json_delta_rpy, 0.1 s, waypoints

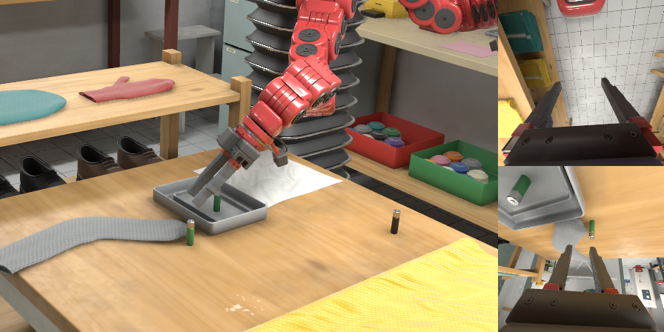R 405 -770 951, -27 -60 -75, 92 -40 -2, 34. L 593 -44 1027, 0 0 -100, 0 100 0, 80. Camera 1510 -1633 1581, -69 62 -38, 64 76 6

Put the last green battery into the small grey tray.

{"right": {"position": {"x": 12.4, "y": -24.1, "z": -13.1}, "rotation": {"roll": 4.8, "pitch": -3.2, "yaw": 4.1}, "grip": 0.46}, "left": {"position": {"x": -0.6, "y": 0.2, "z": 0.9}}}
